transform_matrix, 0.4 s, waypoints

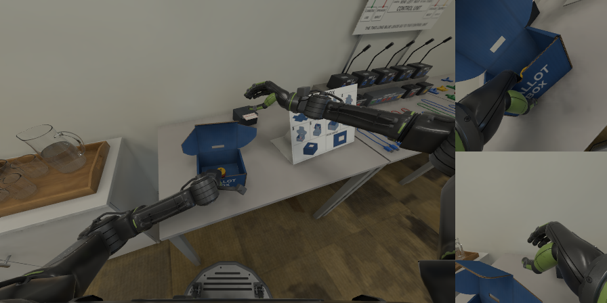R 626 -83 296, 14 84 -52, 83 18 52, 38, tips 15 21 124, 21 73 125, 4 74 125, -12 75 122, -28 77 109. L 426 43 16, 7 0 -100, -100 3 -7, 0, tips 16 -40 124, 21 -53 124, 4 -50 124, -12 -48 120, -27 -49 108. Base. Head 0 46. Camera 101 -1 571, 69 0 -72, 0 -100 0
right matrix: -0.532 0.835 0.142 0.626 0.507 0.180 0.843 -0.083 0.678 0.520 -0.519 0.296; gripper: 0.038; thumb: 0.015 0.021 0.124; index: 0.021 0.073 0.125; middle: 0.004 0.074 0.125; ring: -0.012 0.075 0.122; little: -0.028 0.077 0.109
left matrix: -0.029 -0.997 0.068 0.426 -1.000 0.029 -0.002 0.043 0.000 -0.068 -0.998 0.016; gripper: 0.000; thumb: 0.016 -0.040 0.124; index: 0.021 -0.053 0.124; middle: 0.004 -0.050 0.124; ring: -0.012 -0.048 0.120; little: -0.027 -0.049 0.108
base: 0.000 0.000 0.000
head: -0.001 0.803

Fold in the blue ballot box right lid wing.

right matrix: -0.285 0.958 0.044 0.611 0.531 0.119 0.839 -0.118 0.798 0.262 -0.542 0.236; gripper: 0.040; thumb: 0.015 0.019 0.124; index: 0.021 0.074 0.125; middle: 0.004 0.075 0.125
left matrix: -0.034 -0.998 0.048 0.423 -0.999 0.034 0.011 0.045 -0.013 -0.048 -0.999 0.003; thumb: 0.021 -0.079 0.100; index: 0.019 -0.033 0.115; middle: 0.005 -0.041 0.119; ring: -0.012 -0.046 0.119; little: -0.027 -0.049 0.109
head: -0.004 0.803
